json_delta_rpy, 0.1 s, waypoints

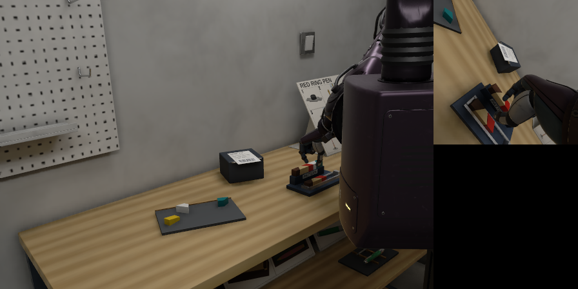R 100 -567 88, -9 -20 -98, 79 -61 6, 15, tips 13 20 104, 13 57 105, 5 37 57, -9 35 49, -18 34 45. Base. Camera 239 552 481, 12 -95 -28, -99 -11 -5

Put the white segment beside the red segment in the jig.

{"arm": {"position": {"x": 98.0, "y": 46.8, "z": 27.2}, "rotation": {"roll": -8.8, "pitch": -0.4, "yaw": 31.9}, "grip": 0.24, "thumb": {"thumb_x": -0.8, "thumb_y": -2.7, "thumb_z": 0.0}, "index": {"index_x": -1.0, "index_y": 4.0, "index_z": 0.0}, "middle": {"middle_x": 0.0, "middle_y": 0.0, "middle_z": 4.0}, "ring": {"ring_x": 0.0, "ring_y": 0.0, "ring_z": 3.0}, "little": {"little_x": 0.0, "little_y": -0.4, "little_z": 2.7}}}
